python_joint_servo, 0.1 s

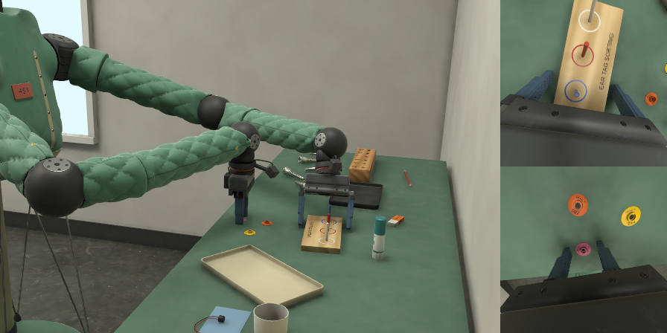R joints 70 30 -77 96 72 -94 58, 798 -48 832, 0 0 -100, 9 -100 0, 48. L joints 71 15 -69 57 88 -71 -50, 1015 -37 837, 5 -50 -86, -100 -10 0, 110. Torso joints 635. Camera 1202 -1436 1391, -26 92 -28, 96 27 2
right.servo_j([1.221, 0.517, -1.349, 1.670, 1.262, -1.637, 1.015])
right.gripper.move(0.048)
left.servo_j([1.239, 0.259, -1.209, 0.987, 1.541, -1.247, -0.874])
left.gripper.move(0.110)
torso.move(0.635)

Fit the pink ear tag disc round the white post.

right.servo_j([1.220, 0.516, -1.349, 1.668, 1.262, -1.635, 1.014])
right.gripper.move(0.013)
left.servo_j([1.240, 0.258, -1.209, 0.986, 1.541, -1.248, -0.874])
left.gripper.move(0.070)
